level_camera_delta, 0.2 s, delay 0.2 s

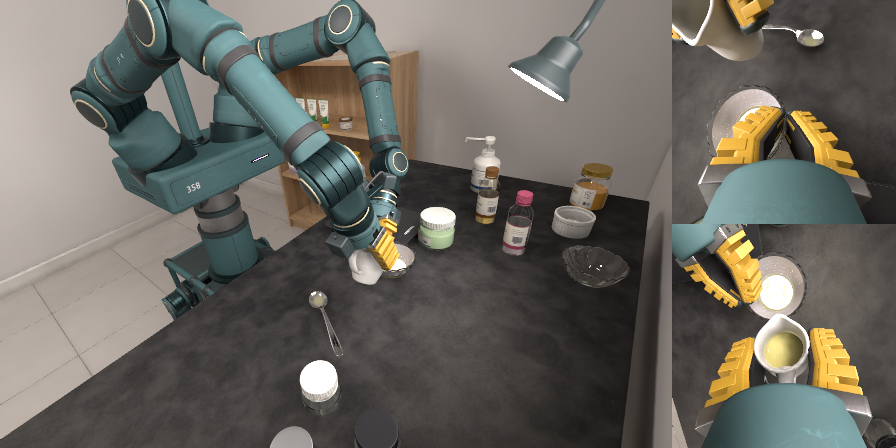R 26 358 474, 26 92 30, 77 -1 -64, 47. L 34 420 569, -29 63 -73, -72 36 59, 1. Camera 459, -5 52 85, 100 10 0

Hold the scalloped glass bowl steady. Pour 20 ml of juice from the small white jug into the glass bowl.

R518507519477499518490 L500501500500500500499
